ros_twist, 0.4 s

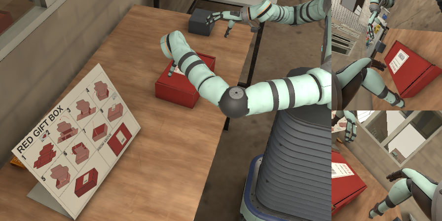R 507 -175 188, 53 9 -85, 84 10 53, 81, tips 13 -11 103, 18 87 105, 3 90 106. L 604 111 184, 24 -3 -97, 3 100 -2, 81, tips 13 11 103, 18 -90 104, 4 -89 105. Base. Camera 304 1119 1033, 22 -66 -72, -95 -32 0

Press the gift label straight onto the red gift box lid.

right_twist: {linear: {x: 0.001, y: 0.000, z: -0.001}, angular: {x: 0.00, y: 0.00, z: 0.00}}
right_gripper: {position: 0.081}
right_thumb: {thumb_x: 0.000, thumb_y: 0.000, thumb_z: 0.000}
right_index: {index_x: 0.000, index_y: 0.000, index_z: 0.000}
right_middle: {middle_x: 0.000, middle_y: 0.000, middle_z: 0.000}
left_twist: {linear: {x: 0.002, y: 0.002, z: 0.000}, angular: {x: 0.00, y: 0.00, z: 0.00}}
left_gripper: {position: 0.081}
left_thumb: {thumb_x: 0.000, thumb_y: 0.000, thumb_z: 0.000}
left_index: {index_x: 0.000, index_y: 0.000, index_z: 0.000}
left_middle: {middle_x: 0.000, middle_y: 0.000, middle_z: 0.000}
cmd_vel: {linear: {x: 0.000, y: 0.000}, angular: {z: 0.000}}
